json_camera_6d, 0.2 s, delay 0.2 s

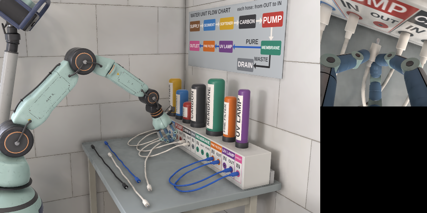R 50 157 1567, 40 80 43, 25 36 -90, 6, tips 0 -15 145, 4 8 143, -5 7 142. Base. Camera 523, 0 -98 -20
{"arm": {"position": [0.050, 0.157, 1.567], "rotation": [0.880, -0.472, 0.054, 0.248, 0.361, -0.899], "gripper": 0.006, "thumb": [0.000, -0.015, 0.145], "index": [0.004, 0.008, 0.143], "middle": [-0.005, 0.007, 0.142]}, "base": [0.000, 0.000, 0.000]}

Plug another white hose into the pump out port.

{"arm": {"position": [0.053, 0.158, 1.569], "rotation": [0.878, -0.474, 0.063, 0.255, 0.354, -0.900], "gripper": 0.016, "thumb": [0.000, 0.009, 0.131], "index": [-0.019, -0.011, 0.122], "middle": [0.015, -0.009, 0.125]}, "base": [0.000, 0.000, 0.000]}
